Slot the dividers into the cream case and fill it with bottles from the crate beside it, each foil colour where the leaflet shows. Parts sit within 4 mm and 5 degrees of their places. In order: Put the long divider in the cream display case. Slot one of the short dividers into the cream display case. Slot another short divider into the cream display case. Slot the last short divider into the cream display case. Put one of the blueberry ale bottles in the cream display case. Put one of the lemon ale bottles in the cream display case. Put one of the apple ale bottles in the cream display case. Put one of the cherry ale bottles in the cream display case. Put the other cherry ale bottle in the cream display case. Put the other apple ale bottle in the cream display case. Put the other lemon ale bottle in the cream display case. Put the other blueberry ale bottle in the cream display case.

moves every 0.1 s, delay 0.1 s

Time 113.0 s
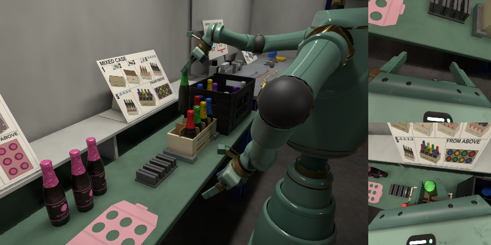C524 R500561531435576509514500599030e594537566 L526634415444576532549499587110e548537352

R501503500
R501508501
R503511500
R505512498
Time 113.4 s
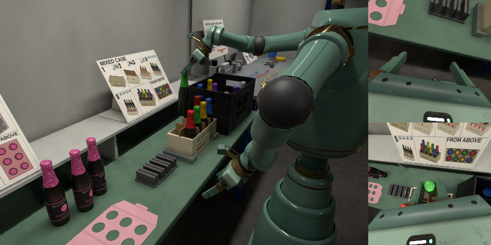C524 R500564532435575509514500599030e595538566 L526634415444576532549499587110e548537352

R510508495
R515504493
R517501492
R516500492
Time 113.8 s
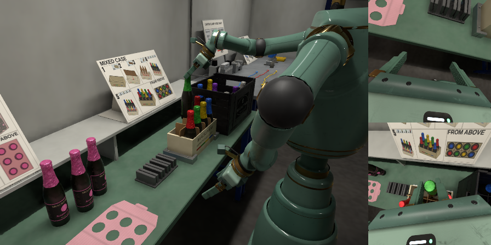C524 R504568530435575509514500599030e597541568 L526634415444576532549499587110e548537352

R512499493
R508500496
R505504498
R503508499500499500500
